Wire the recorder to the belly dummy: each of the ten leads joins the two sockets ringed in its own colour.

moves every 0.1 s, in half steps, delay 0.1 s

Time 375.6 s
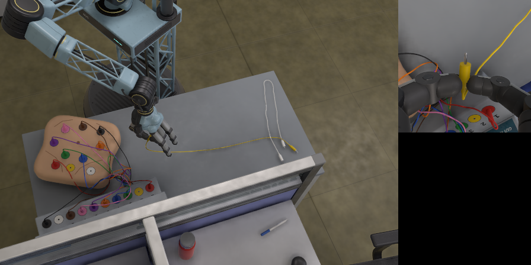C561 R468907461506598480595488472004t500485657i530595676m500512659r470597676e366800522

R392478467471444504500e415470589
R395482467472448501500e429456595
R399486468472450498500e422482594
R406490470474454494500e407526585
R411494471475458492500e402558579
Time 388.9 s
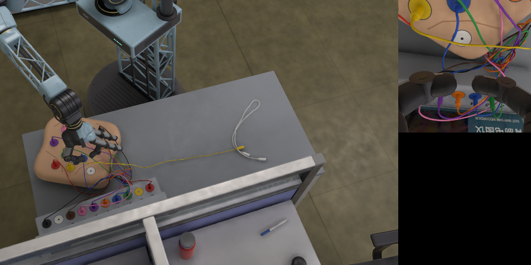C561 R422906441512596476593498537017t500479658i530625657m500519660r470622659e343807539

R608498512530570498500e598470418
R612500514527574495500e592480429
R615500514522574492500e585486440
R612498514516574491500e579482450
R612498514509572492500e578476459
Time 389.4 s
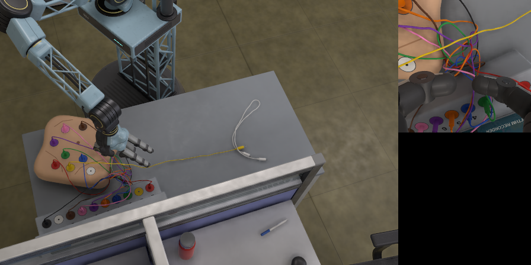C561 R451906445506600494596492474017t500479658i530625657m500519660r470622659e367801522

R610500514505570496500e582470466
R611504515500568497500e587468470
R611508515500568497500e593470470
R614510515499568498500e601472471
R618514514500568500500e609480470
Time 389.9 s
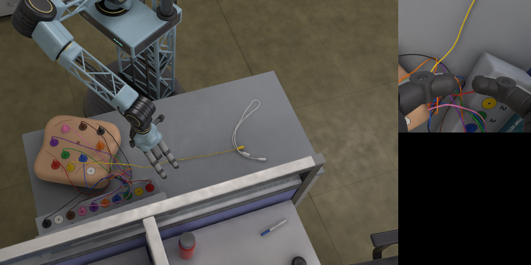C561 R479907449505600494562492422017t500479658i530625657m500519660r470622659e390793513

R626518518500566500500e617486470
R631522517499564498500e623494471
R633528517499560498500e627504472
R635534518499552498500e628516474
R636538520499544498500e625528477
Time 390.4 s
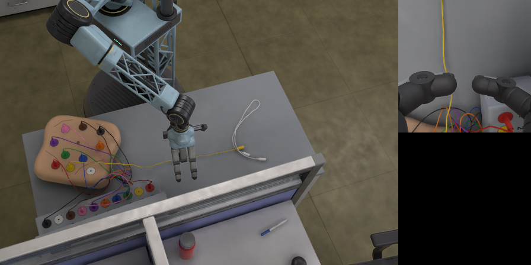C561 R512913453501600492511492401017t500479658i530625657m500519660r470622659e422794506

R635542518499534498500e624538478
R633544520500522500500e619546482
R632546518499512498500e616552484
R632548518e613558490
R632546518e612562496
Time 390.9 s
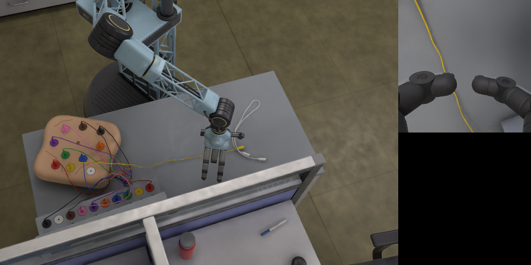C561 R546924458499600492488492401017t500479658i530625657m500519660r470622659e453806502

R629546518e610564502
R619544516e604564508
R607538514499500498500e594562511
R593536512e584556515
R584540512e578554517
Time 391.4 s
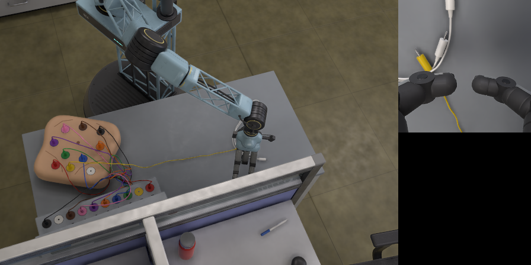C561 R577935463499600492488492401017t500479658i530625657m500519660r470622659e479823505

R566546509e563554515
R535544504e535540507
R510534499e511524501
R499514498e502506499
Re497504497
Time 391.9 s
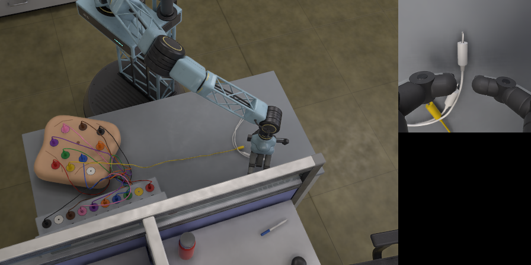C561 R588946464499600492488492401017t500479658i530625657m500519660r470622659e489832507

hold
hold
R507506499500498500500
R516512500
R518520500500496500500
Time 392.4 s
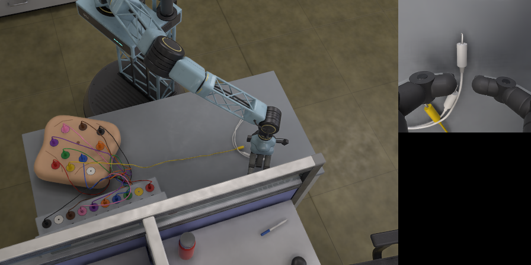C561 R589946464499600492489492401017t500479658i530625657m500519660r470622659e490834507

R517522498
R510520499
R506518500
R500510500
hold
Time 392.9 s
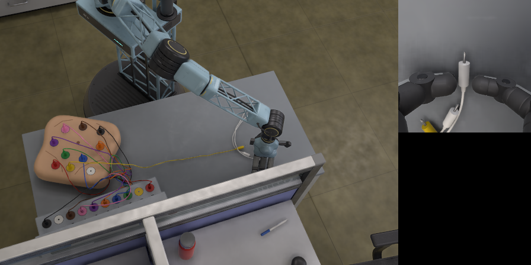C561 R592951464499600492490492401016t500479657i530625657m500519660r470622659e493838508

Rt500500501
Rt500502501m500497500r500502498
Rt500504501m500495500
hold
Rt500503501m500495500r500503497
Rt500503501m500495500
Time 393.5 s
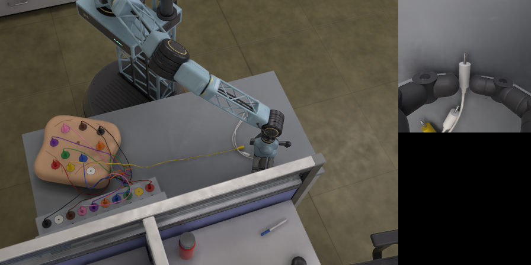C561 R592951464499600492490492401009t500483657i530625657m500515660r470621660e493838508

Rt500500499i500499501m500496498r500502498
Rt500503498i500495504m500492495r500499501
Rt500505497i500491507m500488492r500495504
Ri500492507r500493506
Rt500507497i500492506m500488494r500492506
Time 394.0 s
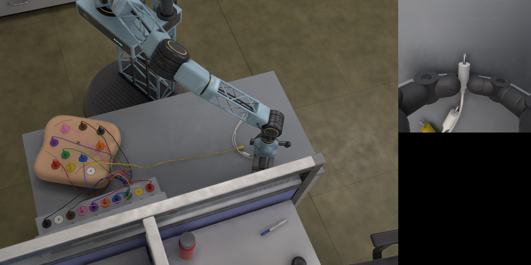C561 R592951464499600492490492401005t500483656i530618662m500512659r470618663e493838508

Ri500492506r500493505
Ri500492505r500495503
Ri500492505r500498501
R497492500t500510495i500492505m500484491
R498478501500498500500i500492505
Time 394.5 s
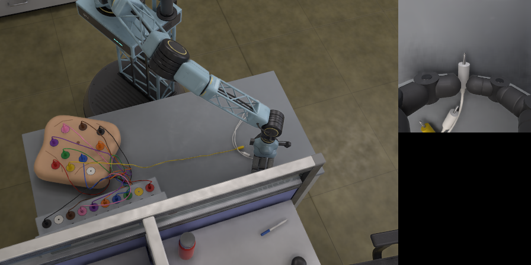C561 R592951464499600491490491401005t500484656i530608670m500512659r470608670e493838508

R492456499500496500500
R478436496500490500500t500509496i500497501m500485492r500505497
R452432491500478500500e440448480
R426444485500462500500
R401458477500446500500i500498501
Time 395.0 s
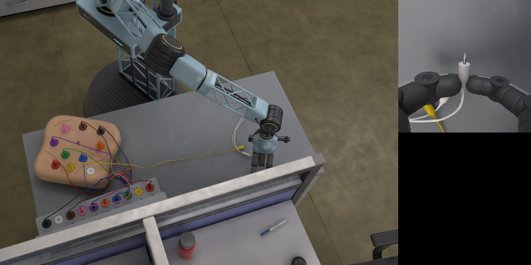C561 R586939463500600491502491400004t500484657i530600674m500512660r470607671e481826505

R384460476503432500500
R374458477501424502500e362462469
R373458475501422502500e359472474
R377460474501424502500e365480482
R383462474503424500500
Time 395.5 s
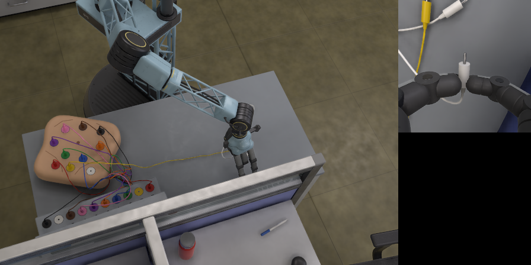C561 R556928456506600492560490420004t500484657i530598675m500512660r470609670e448816498

R387464476503426500500
R388466478501428502500e388496499
R391466478501430502500e393502502
R391466478501430502500e396506505
R391464478501430502500e396518505
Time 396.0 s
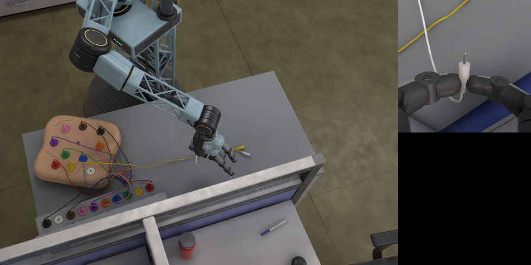C561 R531920451509600497594491467004t500484657i530598675m500512660r470609670e424814497

R390464479501428502500e397524509
R387466476501428502500e404520514
R384464476498430501500e409510520
R381464476496432501500e410506525
R377466474493432498500e406506531
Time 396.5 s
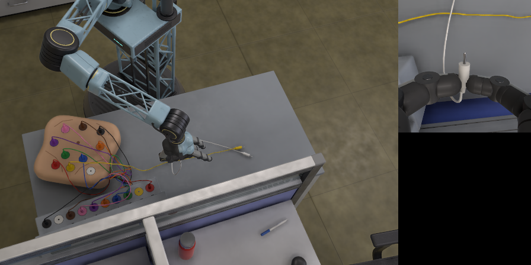C561 R499910444509600502593491534004t500484657i530598675m500512660r470609670e393818501

R375468471490432495500e399510537
R372468468491434492500e396518542
R371472466488440489500e395528546
R368478463487444485500e394536552
R365482460486450481500e397550552
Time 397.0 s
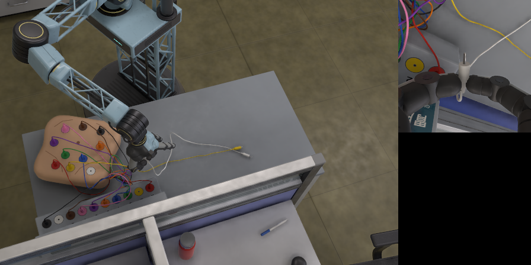C561 R467902436516599500559491580004t500484657i530598675m500512660r470609670e366823512

R364484459488456476500e404562551
R364488456489464475500e416568549
R366490449489472472500e430572544
R370494441489480469500e446574536
R376498430491488468500e469574519
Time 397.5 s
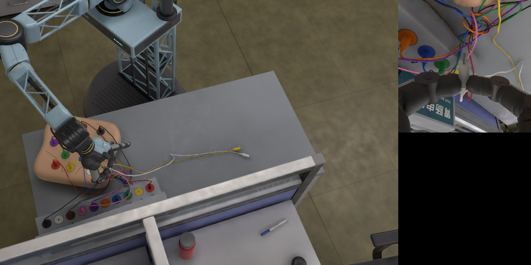C561 R433898423538592499527491596004t500484657i530598675m500512660r470609670e346841524

R384502418491496468500e490572504
R412504428493500474500e501560492
R453504458495502485500
hold
hold
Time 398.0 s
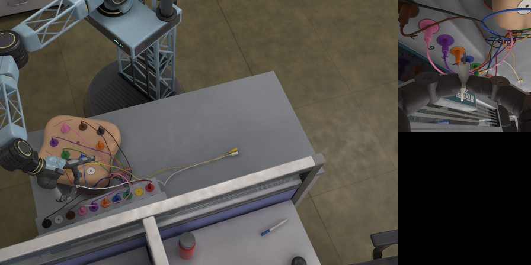C561 R412899408557582496521490597004t500484657i530598675m500512660r470609670e345853523

hold
hold
hold
hold
R502500499
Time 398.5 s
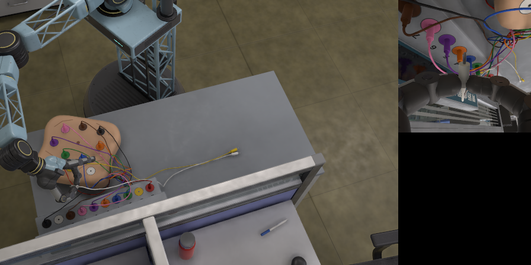C561 R412899408557582495522491597004t500484657i530598675m500512660r470609670e345852523

hold
hold
hold
R478502471496500493500
R456508440495500485500
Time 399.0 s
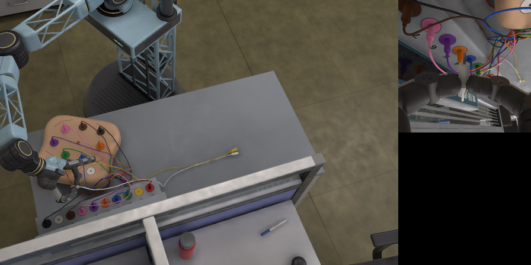C561 R412898406558581494521491597004t500484657i530598675m500512660r470609670e346853522

R445512424496502480500
R458510436497502484500
R468508451495502488500
R475506458495500491500
R473508460496502493500
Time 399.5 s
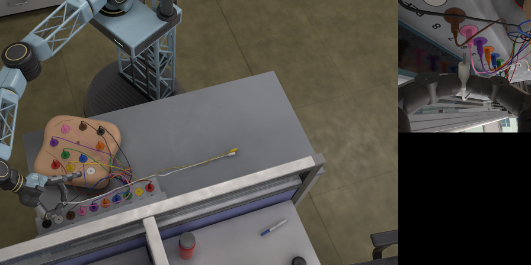C561 R402901392568573492521491597004t500484657i530598675m500512660r470609670e357857514

R477506461498502491500
R494520471499502493500
R513538481498500494500
R516556494497500497500
R506566500
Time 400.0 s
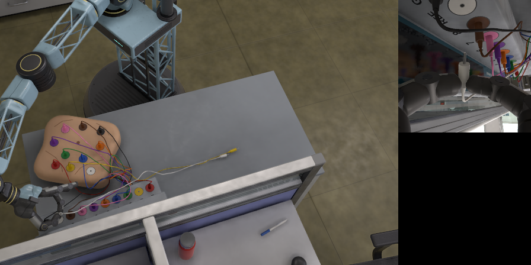C561 R401908385573568491520491598004t500484657i530598675m500512660r470609670e371861505

R495562504
R494548502
R496526501
R497510500
hold
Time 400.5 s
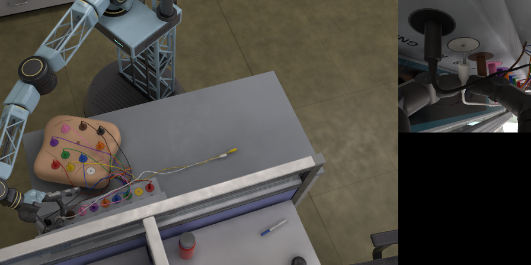C561 R400919385573568491520491598004t500484657i530598675m500512660r470609670e371866505

hold
Rt500510494m500486492r500501499
hold
R501502502e503512497
R503508500e506516498
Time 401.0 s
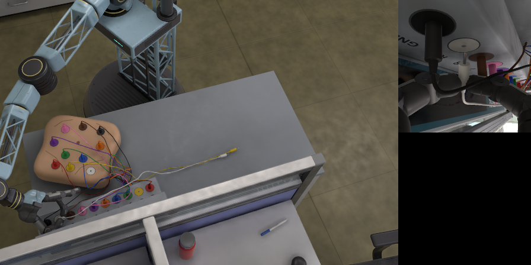C561 R400919385573568491521492597004t500484657i530598675m500512660r470607671e371866505

R503514500e507518496
R499514498e510516496
R496508501
Rt500507497i500501499m500487493
Rt500505498i500504498m500491495r500506496
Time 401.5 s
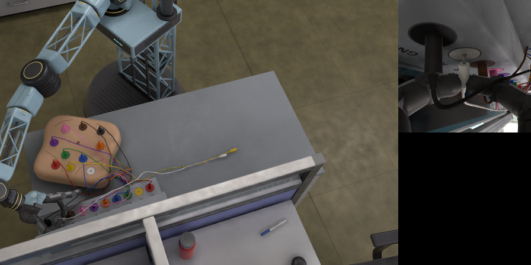C561 R400921385573568491521492597004t500484657i530598675m500512660r470606672e372870505

Rt500503499i500508496m500494497r500508494
Ri500511494m500495498r500510493
Ri500510494r500509493
Ri500508494r500509493
R496500501i500505496m500494497
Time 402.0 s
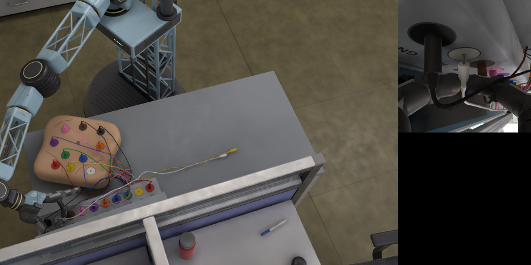C561 R400921385573568491521492597005t500484658i530610668m500512661r470613666e372870505

R490498504
R485494505
R482494507
R480494507r500503497e497506500
R480496507501500502500i500499501m500493497r500503498e500508503
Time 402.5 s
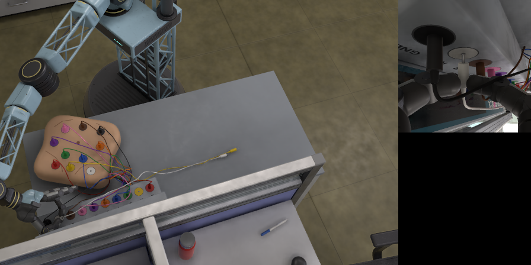C561 R397920386573568490521492598006t500483658i530613666m500512660r470614666e371870506

R482500507t500505497i500497503m500493496r500502499e500506500
R487500506i500495504m500492496r500501499e497502503
R491500505t500506497i500493504m500491495r500499500e497500500
Ri500495503r500497502e500504500
Rt500507496i500495503m500490494r500493504
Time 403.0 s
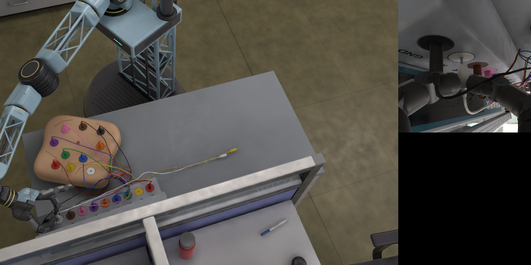C561 R394920387572569491521491597005t500483658i530606670m500512660r470613666e370871506

Ri500493504m500489494r500492505
R500500500r500492505
Ri500494503r500492505
Ri500495502r500492504
hold
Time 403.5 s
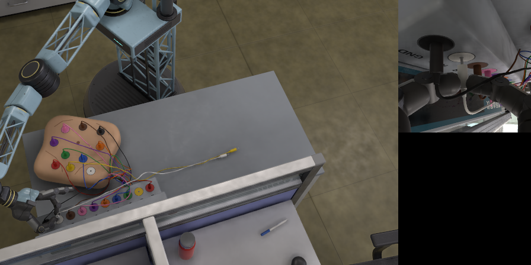C561 R394920387572569491521491597005t500483658i530598675m500512660r470602673e371871506

Rt500509495m500486492r500496502
R498502501t500510494i500503498m500485491r500501499
R496504501501500502500t500511494i500507497m500484491r500504498
R496506501i500508496m500483490r500506497e506508500
R498510501i500506497r500505497e507516502
R498510501t500508495i500507496m500487492r500508496
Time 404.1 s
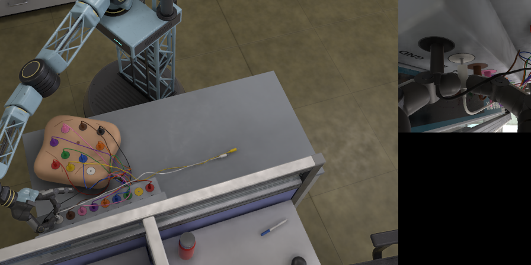C561 R393920387572569491521491597005t500483658i530603672m500512660r470603672e371872506

Rt500503498i500514491m500497497r500514491
Rt500498499i500518487m500504499r500518487
Rt500497500i500515489m500506500
Rt500497500i500509493m500506500r500509492
Rm500505501
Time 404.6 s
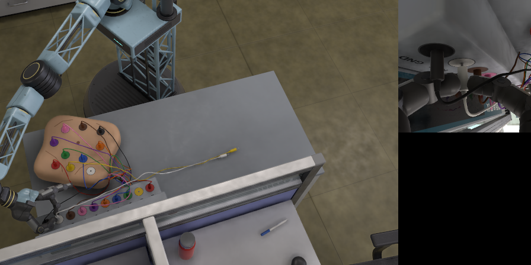C561 R393921387572569491521491597010t500482658i530623659m500515660r470621660e372872505

hold
hold
R507500499
R513500497t500502500m500499500
R513502497t500506500m500495500
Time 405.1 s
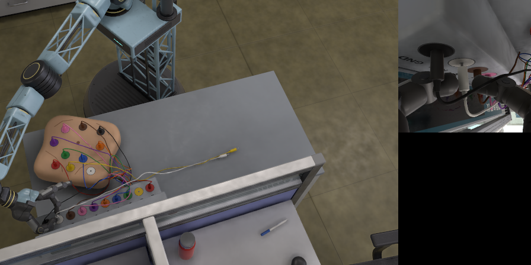C561 R393921387572569491521491597015t500481658i530625657m500519660r470624657e372872505

hold
Rt500499500m500495500
Rt500505497i500499501m500490495r500499502
Rt500512492i500495504m500480487r500496504
Rt500519488i500491507m500472480r500493506
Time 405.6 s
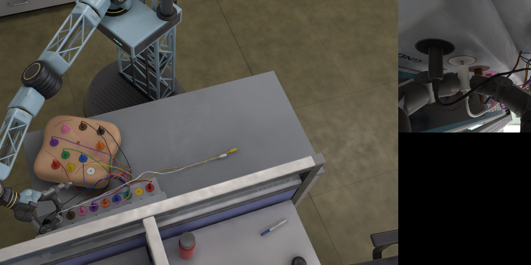C561 R395921387572569491521491597009t500483658i530625657m500515661r470625657e373873505

R498502501i500492507r500493506
R497506503i500492506m500474482r500492506
R497512503500500500500t500519488i500492506r500492506e505518503
R497518503i500492505r500492506e510526502
R498522504i500492505r500492505e511532501
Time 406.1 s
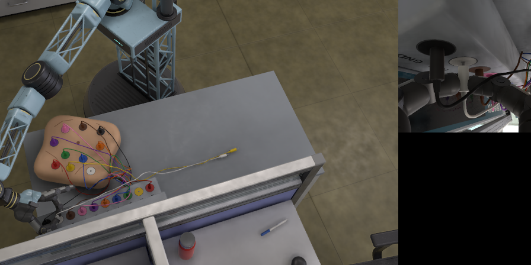C561 R395922387572569491520492598006t500484658i530611668m500512658r470613666e374875505

R498524504i500492505m500474483r500492505e511526501
R498524504i500492505r500492505e508520501
Rr500492505
hold
hold
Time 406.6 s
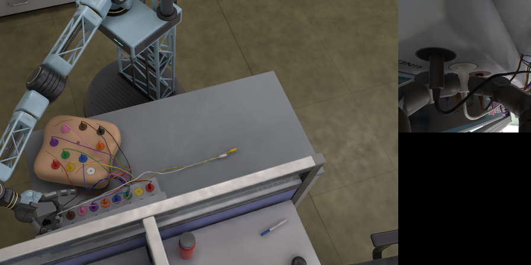C561 R395923387572569491520492598006t500484658i530601674m500512658r470603673e376877505

R497512503
R497508503r500500499
R497504503t500514492i500506496m500481489r500507496
R497500503t500504497i500513492m500495497r500515491
Rt500497500i500522485m500505501r500516490
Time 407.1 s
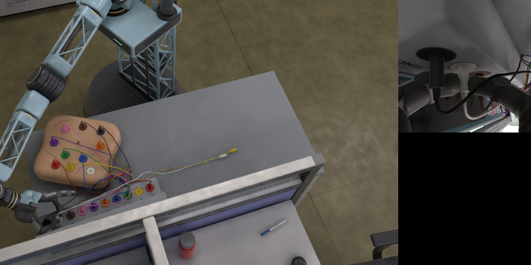C561 R395923387572569491520492598006t500484658i530601674m500512658r470600674e376877505

R498500501t500496500i500519486m500506501r500514490
Rt500496500i500510492m500506501r500511491
Rt500496500i500505495r500510492
Rt500499500i500505496m500501501
hold
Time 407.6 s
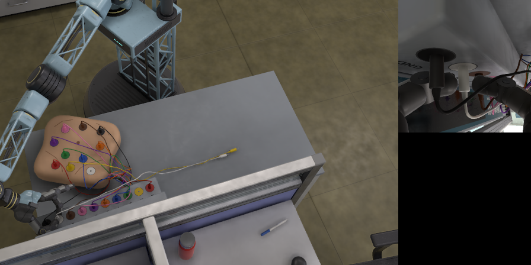C561 R395923387572569491521491597017t500479658i530621661m500519660r470623659e376877504

R498498501m500499500
R494488502i500501499e488490505
R489472502498500501500e480480507
R483448493495500510500e478462505
R482432482492500518500e484444500
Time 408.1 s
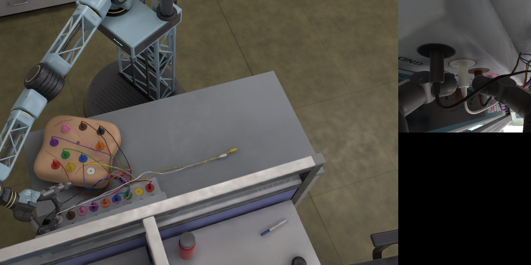C561 R394921387571570491521491597017t500479658i530625657m500519660r470625657e374875505

R484422472488500523500e495440497
R485422468487500525500
R491438474490500522500
R493458482492500515500
R495482491
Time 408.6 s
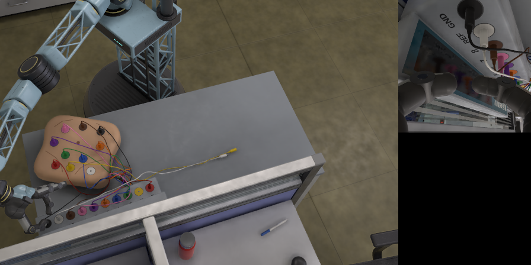C561 R390902380557581484521505598016t500479658i530625657m500519660r470625657e373860504

hold
hold
hold
R498498501
hold
R498498501500500503500
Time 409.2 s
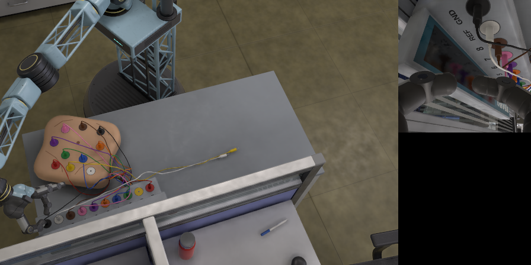C561 R389901379556581483521507598016t500479658i530625657m500519660r470625657e373859504

R498500501
R498500501500500500500
hold
hold
hold
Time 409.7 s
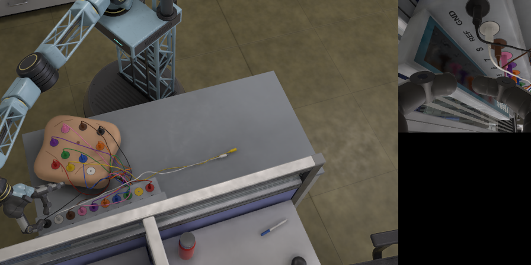C561 R389901379555582483521507598016t500479658i530625657m500519660r470625657e372859504

R515500508501506502500
R530500516502512506500
R543500526504516507500
R552496529504520507500e448542537
R559498531505522506500e453528535
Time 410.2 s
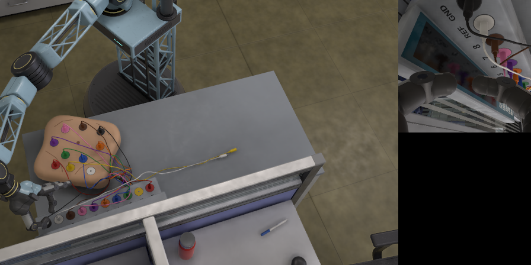C561 R395901383550584480529506595016t500479658i530625657m500519660r470625657e361867511

R568498536508526509500e457502532
R580498544510530512500e464488526
R594500551513532512500e479490515
R602500554516536513500e496484501
R609498556519540513500e512472487
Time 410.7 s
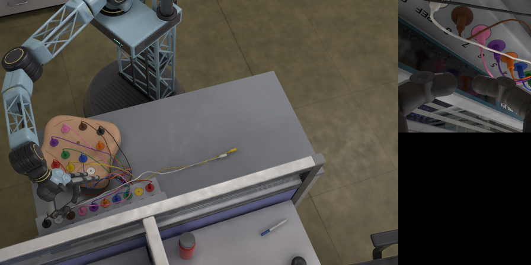C561 R415901394535590475553503585016t500479658i530625657m500519660r470625657e354866517

R619498561522542513500e529468475
R623500563523544512500e544466465
R623498563525546510500e554470461
R624498564525548508500e566472454
R624500564525546508500e573478456
